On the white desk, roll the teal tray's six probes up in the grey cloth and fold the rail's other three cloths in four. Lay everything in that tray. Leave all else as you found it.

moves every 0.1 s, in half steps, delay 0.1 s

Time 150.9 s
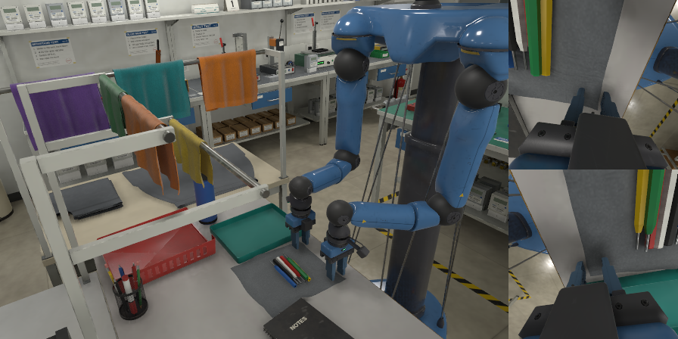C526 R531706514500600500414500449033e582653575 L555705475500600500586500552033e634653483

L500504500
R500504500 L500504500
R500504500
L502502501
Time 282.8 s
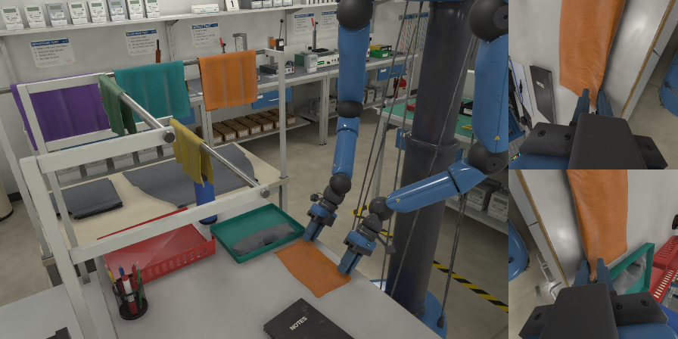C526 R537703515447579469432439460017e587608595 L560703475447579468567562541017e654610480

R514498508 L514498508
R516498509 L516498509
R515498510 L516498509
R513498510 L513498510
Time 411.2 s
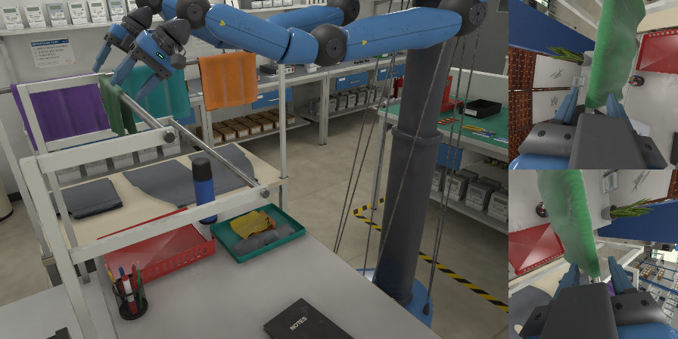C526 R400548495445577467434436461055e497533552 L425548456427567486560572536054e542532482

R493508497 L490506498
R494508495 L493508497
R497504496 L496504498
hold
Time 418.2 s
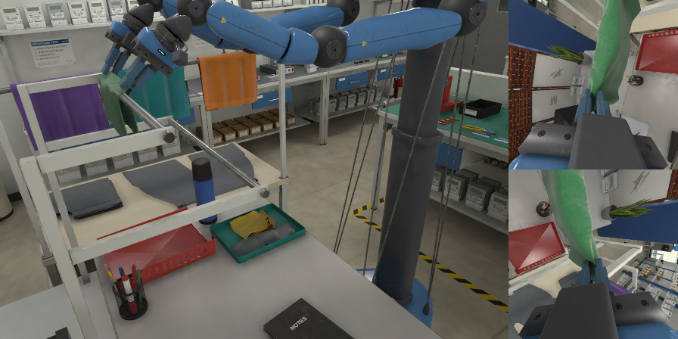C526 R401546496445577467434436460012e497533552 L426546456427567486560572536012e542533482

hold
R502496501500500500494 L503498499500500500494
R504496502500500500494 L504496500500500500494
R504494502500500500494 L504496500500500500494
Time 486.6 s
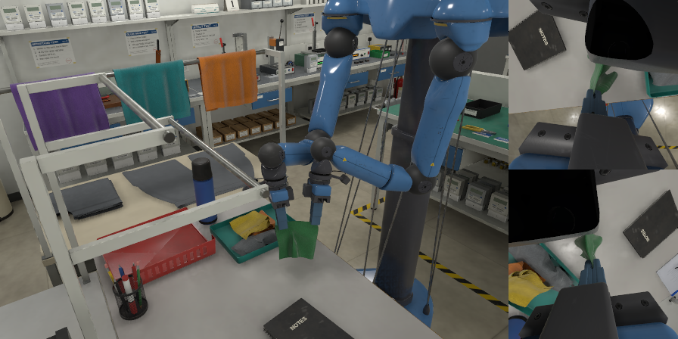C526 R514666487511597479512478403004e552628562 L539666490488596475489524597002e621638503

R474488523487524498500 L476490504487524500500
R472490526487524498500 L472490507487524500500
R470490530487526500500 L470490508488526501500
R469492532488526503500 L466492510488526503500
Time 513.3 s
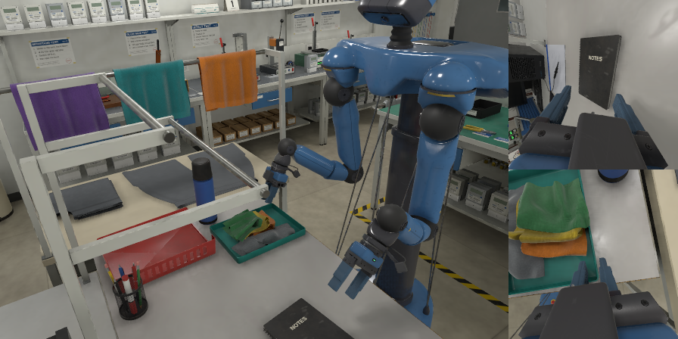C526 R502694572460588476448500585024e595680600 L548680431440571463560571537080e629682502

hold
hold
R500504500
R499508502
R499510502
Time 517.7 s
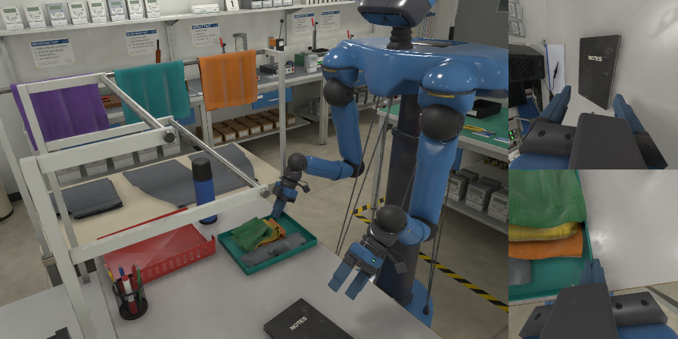C526 R511703556459588476449500586003e598678610 L548680431440571463560571537080e629682502

R515500474500496500500
R513500473
R512500470500494500500
R513500468
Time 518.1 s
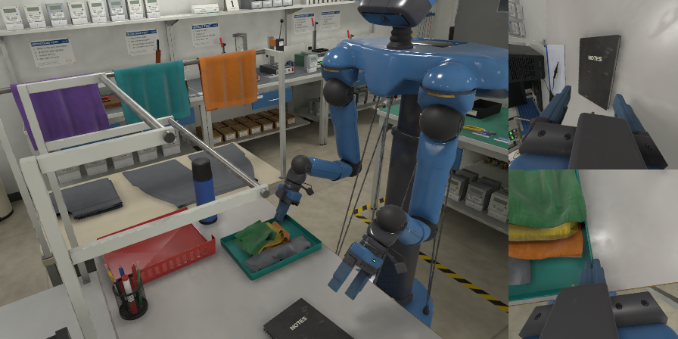C526 R514703551460588476448500586003e596679613 L548680431440571463560571537080e629682502

R511500468
R508500469500496500500
R507500468499494502500
R504500469499494502500
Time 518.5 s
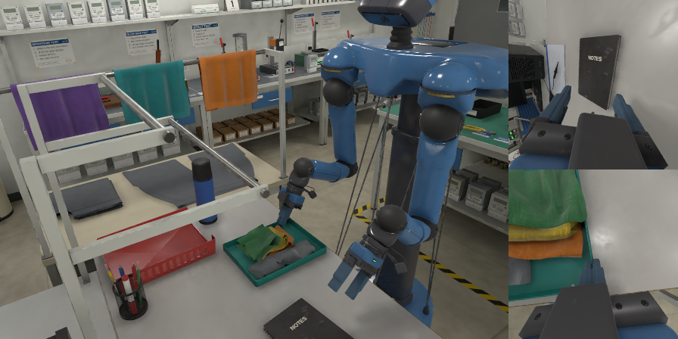C526 R516703544461588475446500584003e591679613 L548680431440571463560571537080e629682502

R502500472
R499498475500496500500
R494498475
R491498478499496502500
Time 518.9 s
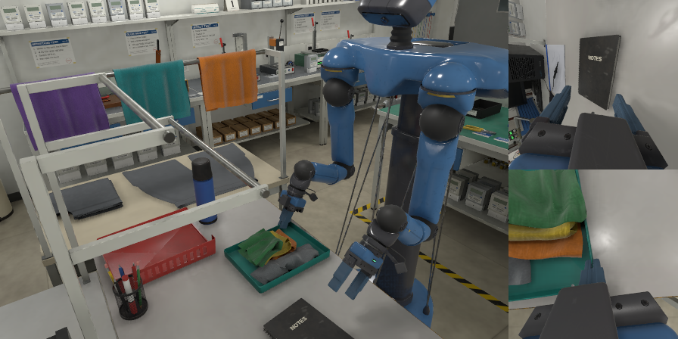C526 R516703538462589474444500583003e588680610 L548680431440571463560571537080e629682502

R486498478499496502500
R483498476
R477498474499498502500
R474498472499498502500
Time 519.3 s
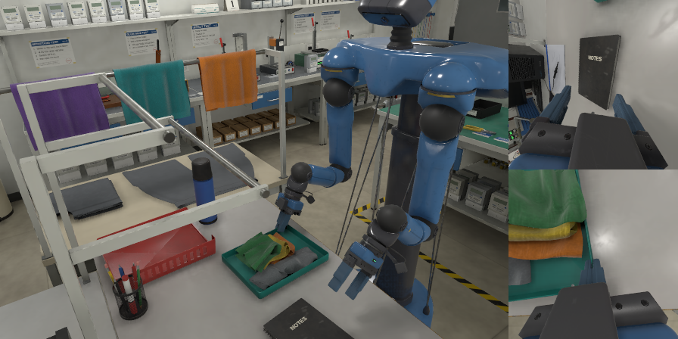C526 R513703533462589473442500581003e584682606 L548680431440571463560571537080e629682502

R472498471499498502500
R469500472
R467500471499498502500
R467498471
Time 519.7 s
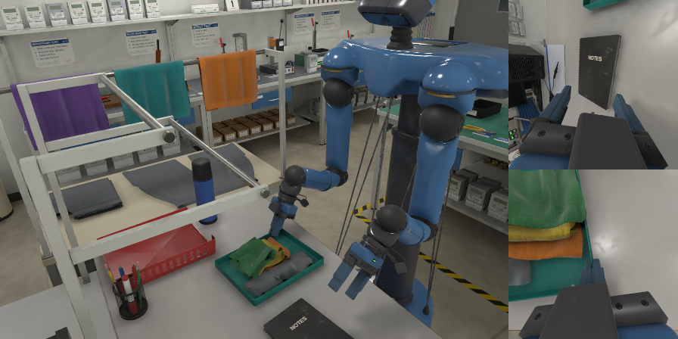C526 R507703527463588472440500580003e578682599 L548680431440571463560571537080e629682502

R465498470499500502500
R465498470499500502500
R467498471499498502500
R469500472
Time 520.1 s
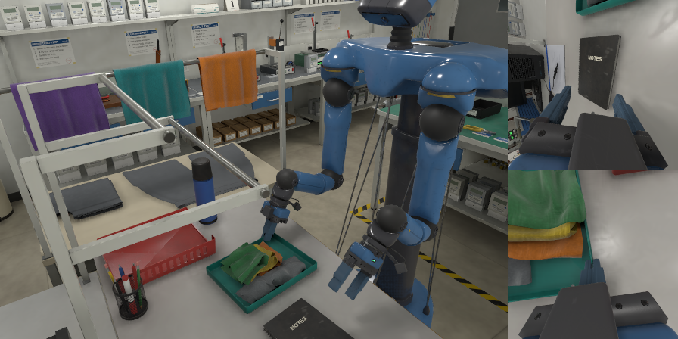C526 R499703520464589471438500578003e572682592 L548680431440571463560571537080e629682502

R471500473499498502500
R473500474
R474500475499500502500
R476500475
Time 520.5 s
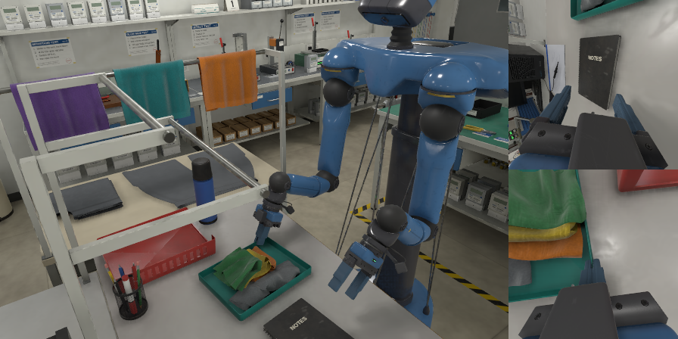C526 R493703514464588470436500577003e566681586 L548680431440571463560571537080e629682502

R475500477
R476500475499500502500
R478500476
R478500476
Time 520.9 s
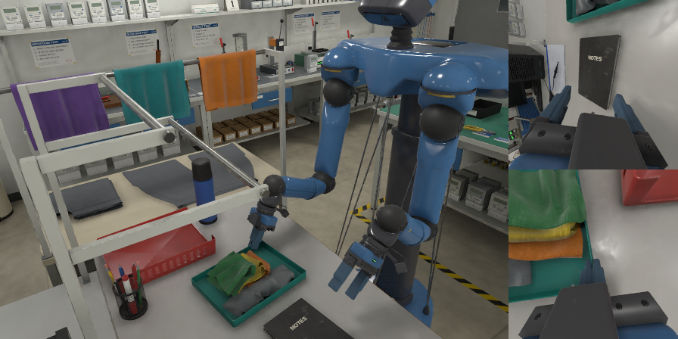C526 R488703509464588470436500577003e561680582 L548680431440571463560571537080e629682502

R477500478500500500500
R479500479
R479500479499500502500
R481500480
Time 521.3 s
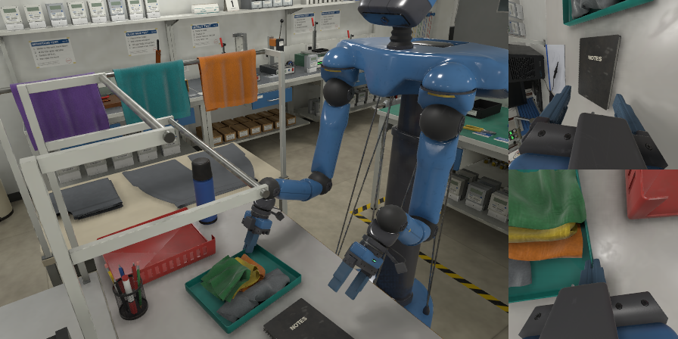C526 R484703505465589470435500576003e557678577 L548680431440571463560571537080e629682502

R486500487499500502500
hold
hold
hold
R494500490
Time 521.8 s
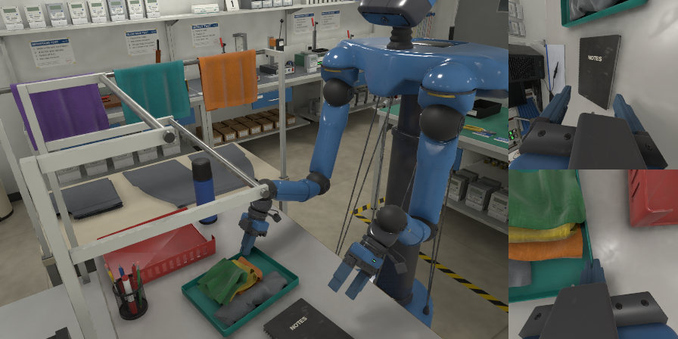C526 R482703502465589470435500576003e555677575 L548680431440571463560571537080e629682502

R485500480
R481500475
R480500477
R480500477
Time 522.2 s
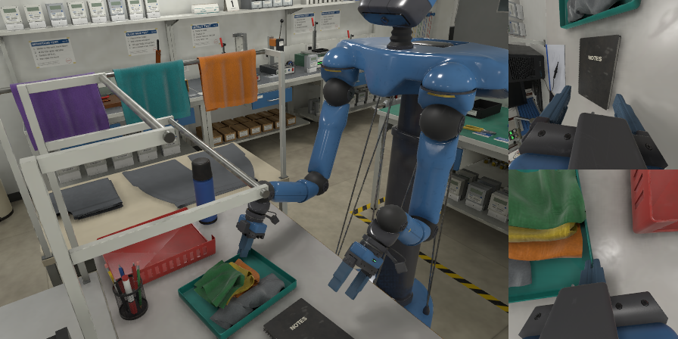C526 R479703499465589470435500576003e552676572 L548680431440571463560571537080e629682502

R480500477
R480500477
R480500477
R480500477
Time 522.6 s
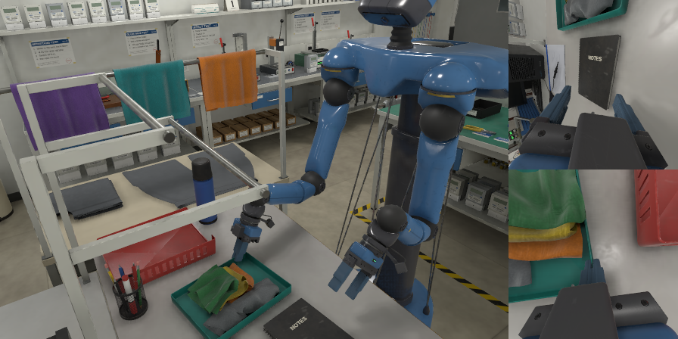C526 R475703494465588470435500576003e548673568 L548680431440571463560571537080e629682502

R480500477
R480500477
R478500476
R478500476
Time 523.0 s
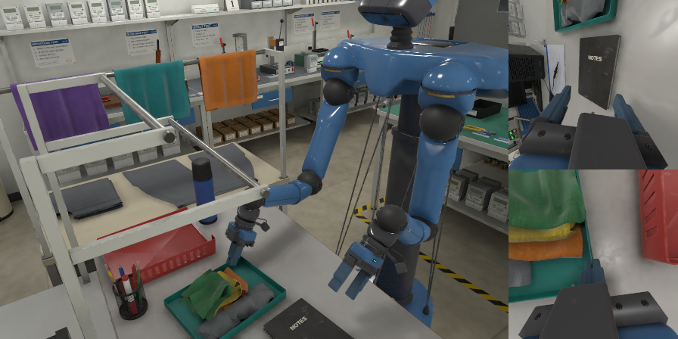C526 R470703489465588470435500576003e544670563 L548680431440571463560571537080e629682502

R477500478
R477498478
R475498477
R476498475
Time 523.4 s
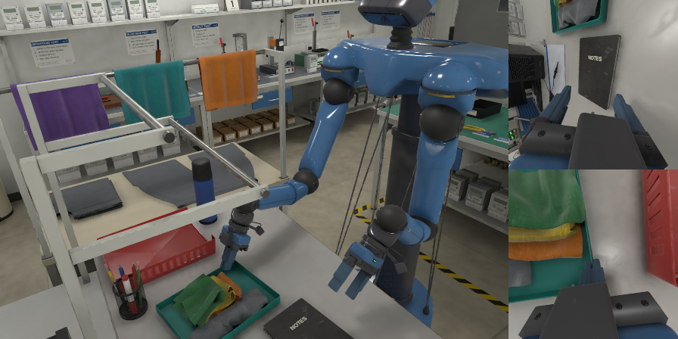C526 R466703484465588470435500576003e540667559 L548680431440571463560571537080e629682502

R474498476
R475498477
R475498477
R478498476
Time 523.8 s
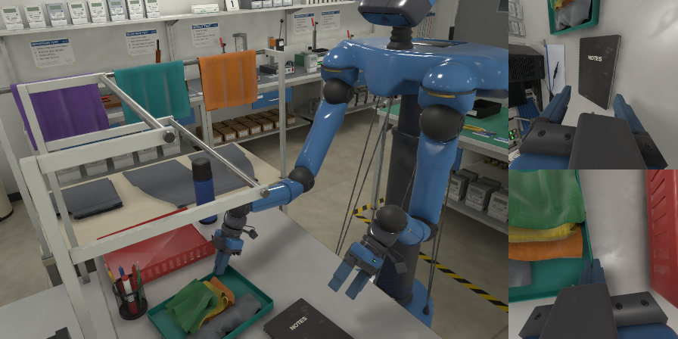C526 R460703479465589469434500575003e535662554 L548680431440571463560571537080e629682502

R480498477
R482498478
R485498480
R487498481499504502500
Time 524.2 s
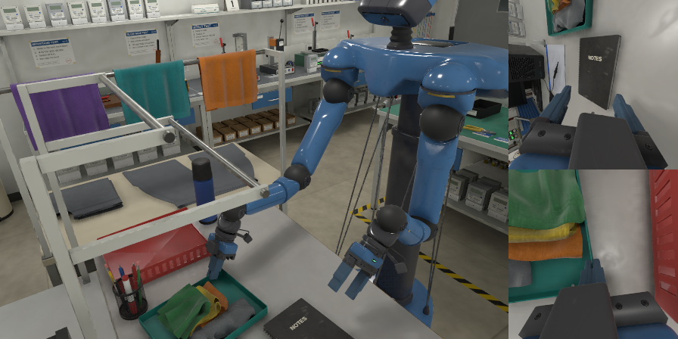C526 R456703474465589469434500575003e531656550 L548680431440571463560571537080e629682502

R489498481499506502500
R489498481499508502500
R490498480499508502500
R492498480500506500500
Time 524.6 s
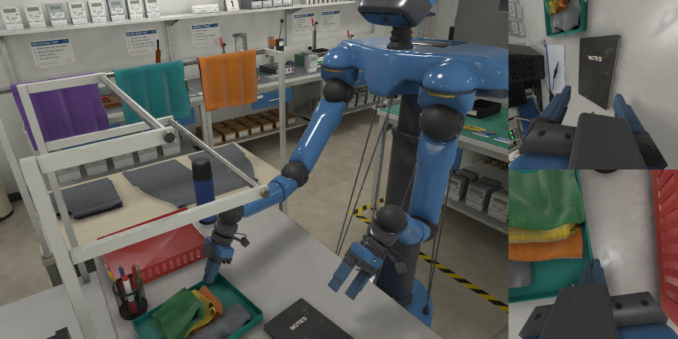C526 R453703470464588470436500577003e529652546 L548680431440571463560571537080e629682502

R494498484500506500500
R496500485499508502500
R498498486499508502500
R500498487
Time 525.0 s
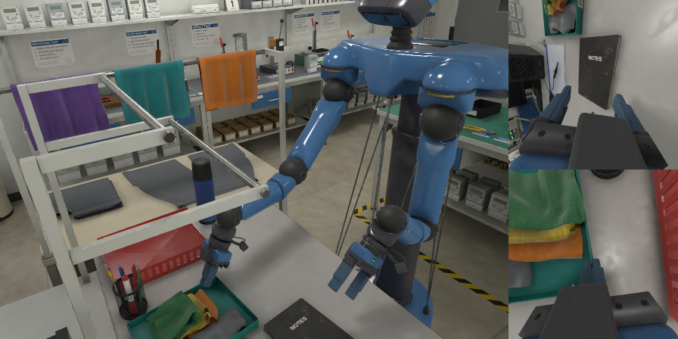C526 R452703466463588472439500580003e527647542 L548680431440571463560571537080e629682502

R500498487500506500500
R502498487500506500500
R502498490499506502500
R502498490499506502500
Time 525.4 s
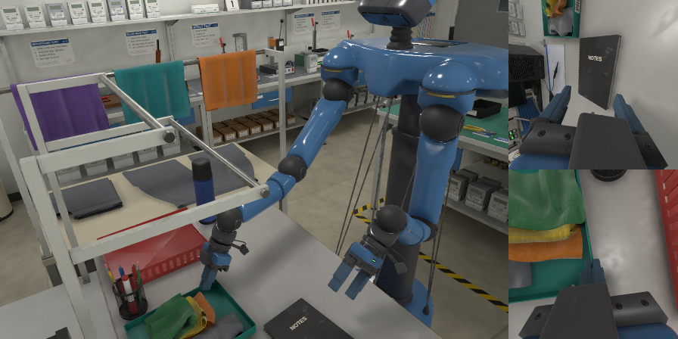C526 R452703463462588473442500582003e526643539 L548680431440571463560571537080e629682502

R501498489500506500500
R502498490500506500500
R502498490500506500500
R504498491499506502500
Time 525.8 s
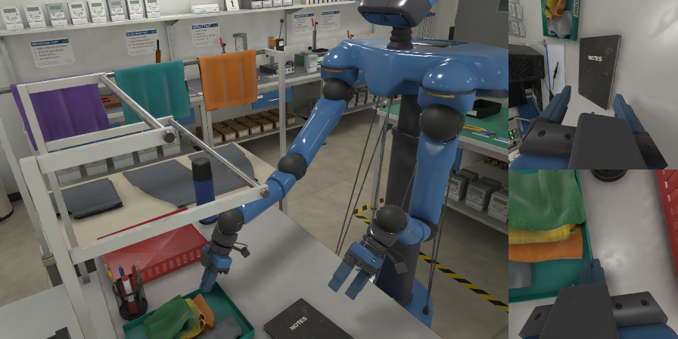C526 R453703461461588475445500584003e526640537 L548680431440571463560571537080e629682502

R504498491499506502500
hold
hold
hold
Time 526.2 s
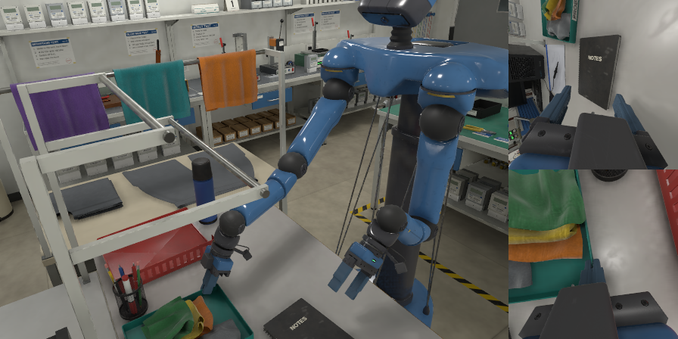C526 R453703459460588476448500586003e526637535 L548680431440571463560571537080e629682502

R500498500500502500510
hold
R502500501500500500500
R502498501500500500517
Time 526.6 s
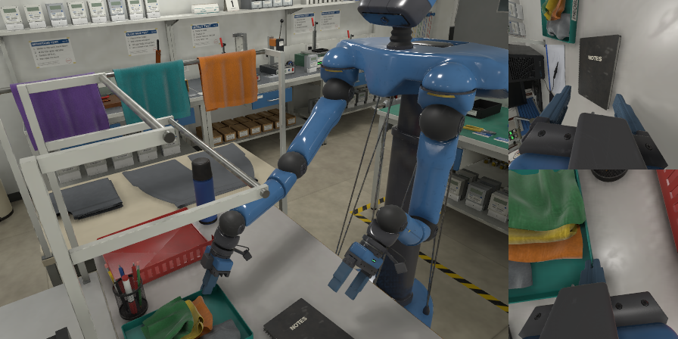C526 R453703459460588476449500586003e526637535 L548680431440571463560571537080e629682502

hold
hold
R502498501
R502492501
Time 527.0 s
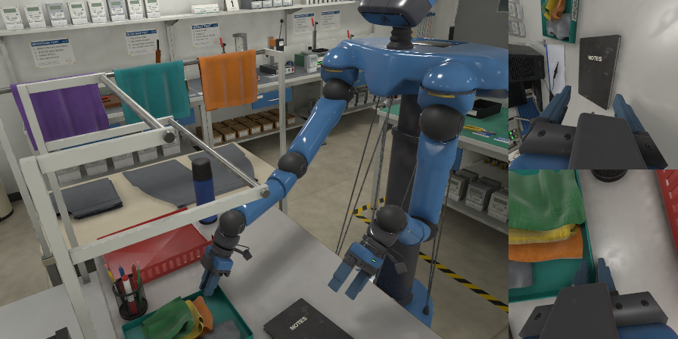C526 R453703459460588476449500586020e526637535 L548680431440571463560571537080e629682502

R504486502
R505482504500500500503
R505478504
R505476504
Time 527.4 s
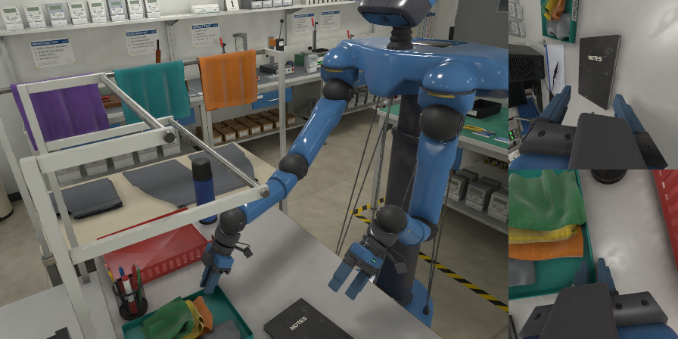C526 R454700460460588476449500586020e527640536 L548680431440571463560571537080e629682502

R505476503
R507476503500500500504
R510476507
R512476512500500500504
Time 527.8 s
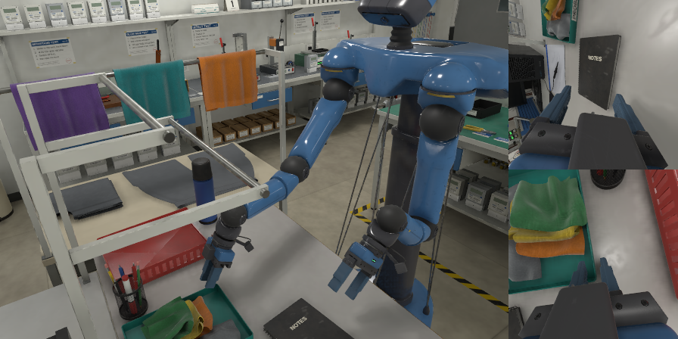C526 R455695460460588476449500586027e529643537 L548680431440571463560571537080e629682502

R513474515
R515476520500500500505
R517474524
R521474526500500500504
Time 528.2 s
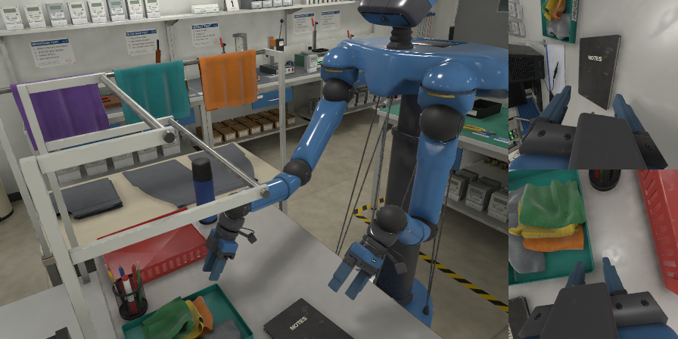C526 R458689464460588476448500586036e531648540 L548680431440571463560571537080e629682502

R520474527
R522476528500500500511
R522476533499500502500
R523478535498500504511
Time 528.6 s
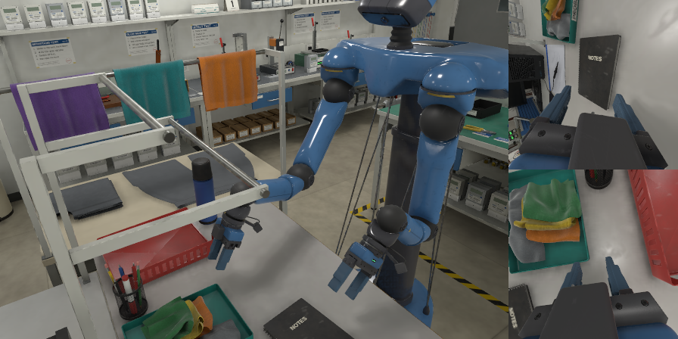C526 R463684470459588475448500586051e534654545 L548680431440571463560571537080e629682502

R523476540498500504500
R523476544498500504510
R524476547498500504500
R525478550498500504511
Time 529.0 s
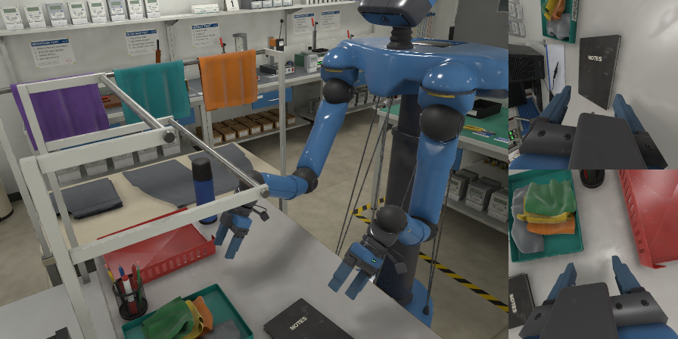C526 R468679478457586474448500586073e539661551 L548680431440571463560571537080e629682502

R526480552498500504500
R525482554498500504510
R524484551498502504500
R523486549498500504500
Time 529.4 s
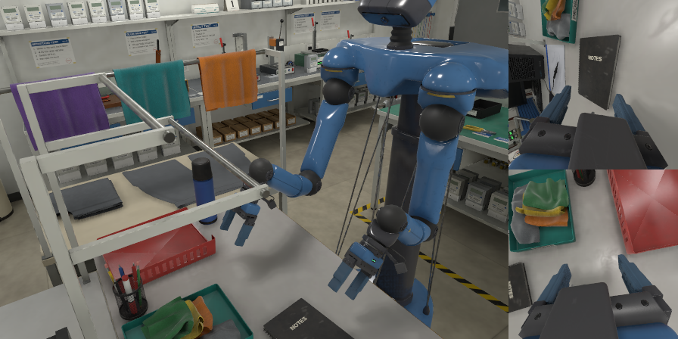C526 R474674490455585472448500585094e543668558 L548680431440571463560571537080e629682502

R522488546498500504500
R521492543
R520492543498500504500
R520492543498500504500
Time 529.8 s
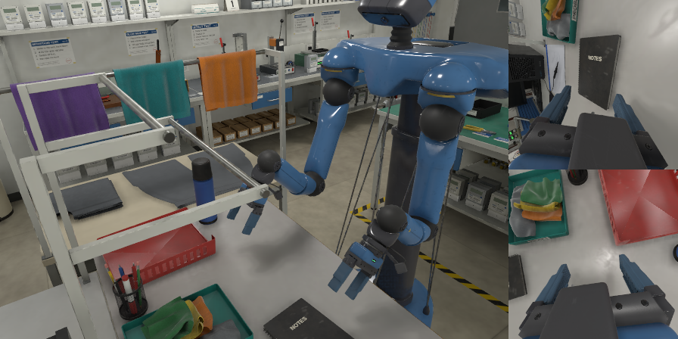C526 R479671500452583471448500586094e548672565 L548680431440571463560571537080e629682502

R520492543498500504500
R520494543
R520496543499500502500
R518494542498500504500
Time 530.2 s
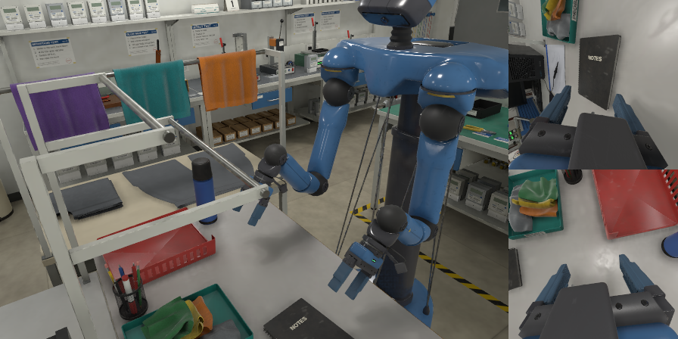C526 R483670510450581470448500585094e552676571 L548680431440571463560571537080e629682502

R516494541498500504500
R516496541498500504500
R517498539
R516498536499502502500
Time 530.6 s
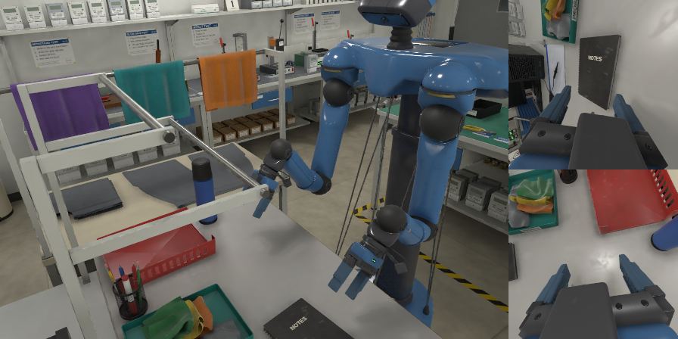C526 R487669519448580468448500585094e557679578 L548680431440571463560571537080e629682502

R509498522499502502500
R503500508
hold
R500500500
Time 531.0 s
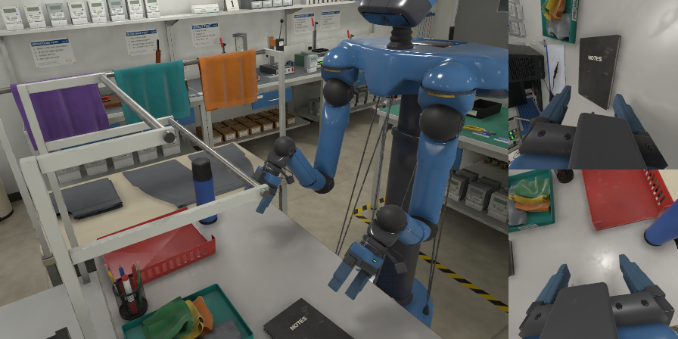C526 R489669524447579468449500586094e560680581 L548680431440571463560571537080e629682502

hold
hold
hold
hold
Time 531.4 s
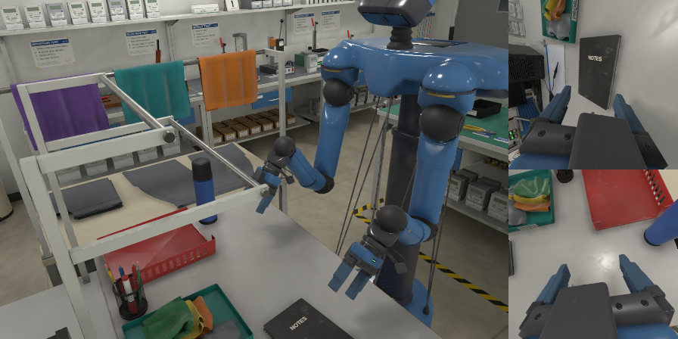C526 R489669524447579468449500586094e560680581 L548680431440571463560571537080e629682502

hold
hold
hold
hold
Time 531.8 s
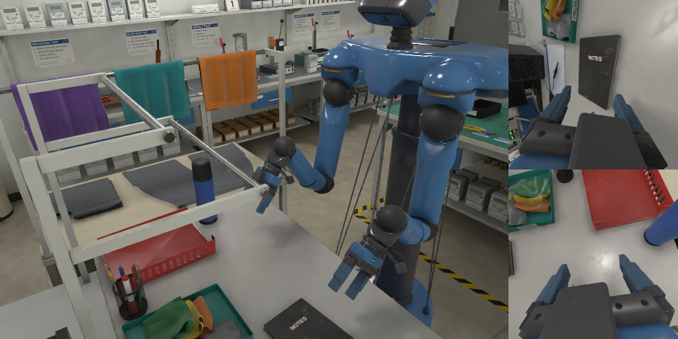C526 R489669524447579468449500586094e560680581 L548680431440571463560571537080e629682502

done
